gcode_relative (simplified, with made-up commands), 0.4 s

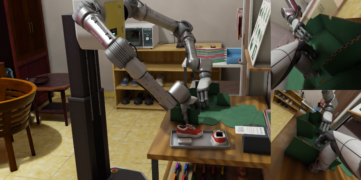R 565 -110 24, 3 19 -98, 16 97 19, 73, tips 11 5 134, 25 94 136, 7 94 135, -11 94 131. L 595 94 19, 27 -6 -96, 3 100 -5, 48, tips 13 -19 133, 25 -84 135, 6 -82 135, -11 -84 131. Base. Camera 1006 -1643 673, -41 86 -30, 91 42 -5

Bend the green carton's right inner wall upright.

T1 G91 G1 X1.0 Y10.4 Z28.0 A-0.9 B0.3 C0.3 S60.6
T1 M100 (thumb) 0.7 1.6 0.6
T2 G91 G1 X0.0 Y0.0 Z0.0 A0.0 B0.0 C0.0 S32.5
